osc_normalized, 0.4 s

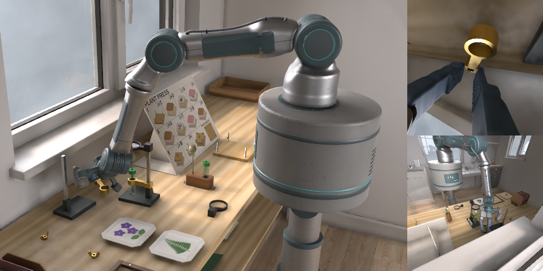R 723 25 56, 63 -52 -58, 61 79 -5, 21. Camera -107 1435 882, 28 -88 -38, -95 -31 3

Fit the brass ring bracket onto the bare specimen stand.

[-0.013, 0.069, 0.416, -0.036, 0.113, 0.059, 1.00]
